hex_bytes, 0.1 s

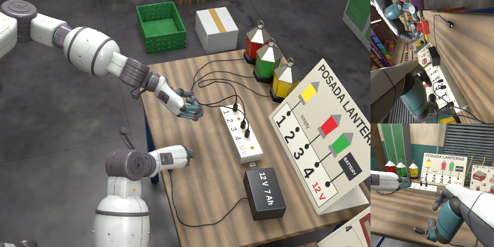R -25 1056 739, 3 88 47, 99 -11 13, 15, tips 24 32 133, 26 81 135, 9 54 93. L 65 1037 962, 86 40 31, -35 2 94, 12, tips 24 -36 133, 26 -81 135, 9 -54 93. Base. Camera 1164, 1 76 64, 100 -1 0

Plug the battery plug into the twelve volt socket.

7D07F28858427C481EE2D7FA7E18187F383F81280080081580280080580880280BE6A800800800800800800800800800800800800
